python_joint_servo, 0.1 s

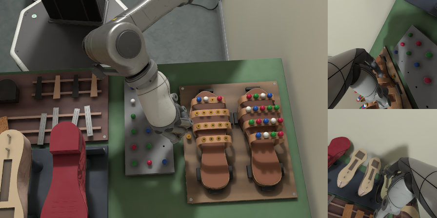R joints 87 30 -58 91 -125 95 -108, 630 56 301, 0 0 -100, 100 0 0, 104, tips 9 -10 133, 25 112 135, 7 113 135, -11 113 131. L joints 19 47 -27 108 6 -98 37, 578 481 64, -21 48 -85, -95 -31 6, 16, tips 16 -27 122, 18 -71 124, 7 -48 81, -11 -44 71. Torso joints 745. Base. Camera 862 483 839, -37 -5 -93, -9 100 -2
right.servo_j([1.525, 0.521, -1.009, 1.586, -2.179, 1.659, -1.887])
right.gripper.move(0.104)
right.move_thumb(0.009, -0.010, 0.133)
right.move_index(0.025, 0.112, 0.135)
right.move_middle(0.007, 0.113, 0.135)
right.move_ring(-0.011, 0.113, 0.131)
left.servo_j([0.324, 0.823, -0.470, 1.892, 0.107, -1.706, 0.653])
left.gripper.move(0.016)
left.move_thumb(0.016, -0.027, 0.122)
left.move_index(0.018, -0.071, 0.124)
left.move_middle(0.007, -0.048, 0.081)
left.move_ring(-0.011, -0.044, 0.071)
torso.move(0.745)
base.move(0.000, 0.000, 0.000)

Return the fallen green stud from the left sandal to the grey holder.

left.servo_j([0.357, 0.802, -0.551, 1.814, 0.008, -1.718, 0.670])
left.gripper.move(0.011)
left.move_thumb(0.017, -0.031, 0.122)
left.move_index(0.019, -0.068, 0.124)
left.move_middle(0.007, -0.047, 0.080)
left.move_ring(-0.011, -0.043, 0.072)
